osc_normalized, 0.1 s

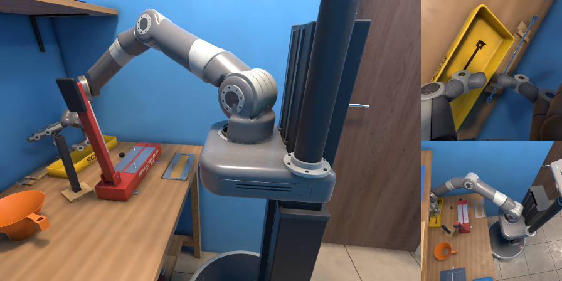R 791 -188 91, 36 31 -88, 78 41 47, 16, tips 0 -21 157, 30 125 157, 0 19 160, -30 124 157. Base. Camera 85 561 511, 11 -90 -43, -99 -12 -1

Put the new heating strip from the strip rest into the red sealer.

[-0.022, -0.043, 0.014, 0.088, 0.004, -0.185, 0.78, 0.000, 0.000, 0.000, 0.000, 0.000, 0.000, 0.000, 0.000, 0.000, 0.000, 0.000, 0.000, 0.000, 0.000, 0.000]
